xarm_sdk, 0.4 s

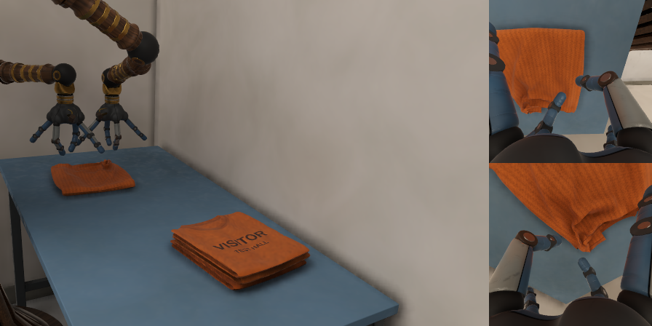R 652 -10 920, 0 0 -100, 46 89 0, 54, tips 0 -37 179, 145 0 159, 0 37 179, -145 0 159. L 398 -25 952, 0 0 -100, -96 -27 0, 34, tips 0 27 179, 145 0 158, 0 -26 179, -146 0 157. Base. Camera -816 -1441 1489, 84 45 -30, 49 -87 7
right.set_servo_cartesian([652.0, -10.0, 920.3, 179.8, -0.1, 152.6])
right.set_gripper_position(236)
right.move_thumb(0.0, -37.0, 179.0)
right.move_index(145.0, 0.0, 158.6)
right.move_middle(0.1, 36.8, 179.3)
right.move_ring(-144.9, 0.0, 158.7)
left.set_servo_cartesian([398.0, -25.1, 951.8, 179.7, 0.1, -74.5])
left.set_gripper_position(147)
left.move_thumb(0.0, 27.0, 178.6)
left.move_index(145.5, 0.0, 157.8)
left.move_middle(0.2, -26.4, 178.7)
left.move_ring(-146.1, -0.1, 157.2)
base.move(0.0, 0.0, 0.0)

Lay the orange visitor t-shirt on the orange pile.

right.set_servo_cartesian([653.9, 8.7, 910.0, 180.1, -0.2, 135.8])
right.move_thumb(0.0, -37.1, 179.0)
right.move_index(146.4, 0.0, 157.9)
right.move_middle(0.1, 36.9, 179.2)
right.move_ring(-146.3, 0.0, 157.9)
left.set_servo_cartesian([386.7, -43.1, 950.9, 180.2, 0.0, -66.8])
left.set_gripper_position(148)
left.move_thumb(0.0, 27.1, 178.6)
left.move_index(145.9, 0.0, 157.3)
left.move_ring(-146.3, 0.0, 156.9)
base.move(-0.1, 0.0, 0.0)
